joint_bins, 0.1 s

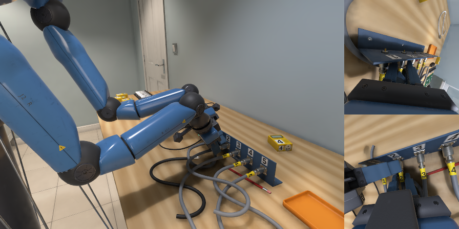R joints -23 15 94 7 -78 14, 583 28 895, 42 32 -85, 22 -94 -24, 22. L joints -3 17 87 37 -79 -157, 613 52 901, 34 -61 -71, 18 -70 69, 25. Torso joints 695. Base. Camera 350 -590 1262, 13 93 -34, 99 -16 -5

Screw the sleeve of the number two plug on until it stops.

126 117 132 125 156 134 59 127 130 120 131 133 124 67 128 128 128 128
